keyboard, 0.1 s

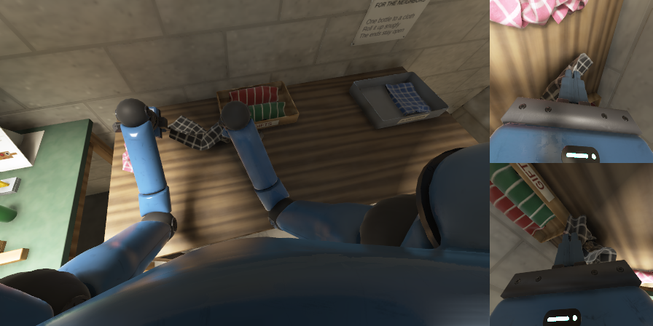R -48 569 458, -11 86 50, -29 46 -84, 3. L -313 570 459, -11 87 48, -6 -49 87, 3. Base. Camera 716, 0 88 48, 100 0 0

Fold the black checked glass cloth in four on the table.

R> d10 r5 w1 i2 q3 l2 L> d3 r5 s7 i2 q1
